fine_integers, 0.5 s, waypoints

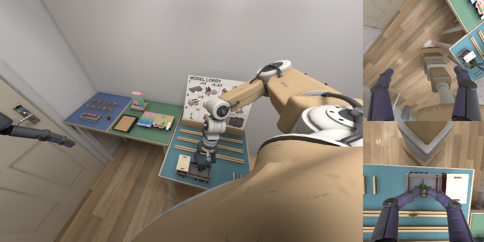R 215 -276 980, -14 22 -97, 76 64 4, 14, tips 0 -16 146, 0 15 146. L 376 161 1306, 0 0 -100, 0 -100 0, 126, tips 0 75 146, 0 -74 147. Base. Head -36 48. Camera 79 -48 1569, 54 -39 -75, -59 -81 0
21484,-27649,98003,-12223,-26488,-2097,1443,0,-1588,14579,0,1515,14634,37620,16120,130607,-31406,0,26,12610,0,7456,14602,0,-7401,14657,0,0,0,-6270,8378

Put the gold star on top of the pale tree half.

21549,-27676,99711,-12163,-26505,-2090,1536,0,-1671,14585,0,1642,14647,37627,16117,130601,-31416,-2,10,12610,0,7456,14602,0,-7401,14657,-1,-3,-2,-6259,8378
